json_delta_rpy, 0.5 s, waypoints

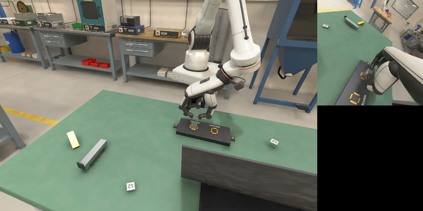R 519 223 69, 4 3 -100, 31 -95 -2, 8, tips 24 45 155, 26 84 157, 9 64 89, -14 60 80, -31 59 72. Base. Camera 1060 419 494, -68 -49 -55, -59 81 1

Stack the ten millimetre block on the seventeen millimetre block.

{"arm": {"position": {"x": -0.7, "y": -2.4, "z": -8.9}, "rotation": {"roll": 1.0, "pitch": -1.4, "yaw": 0.4}, "grip": 0.00, "thumb": {"thumb_x": 1.2, "thumb_y": 6.8, "thumb_z": -2.8}, "index": {"index_x": 1.0, "index_y": -6.0, "index_z": -2.0}, "middle": {"middle_x": 0.0, "middle_y": 0.1, "middle_z": 0.0}, "ring": {"ring_x": -0.6, "ring_y": 0.7, "ring_z": -0.6}, "little": {"little_x": 0.6, "little_y": 0.0, "little_z": -0.1}}, "base": {"forward": 0.0, "left": 0.1, "turn_left": 0.0}}
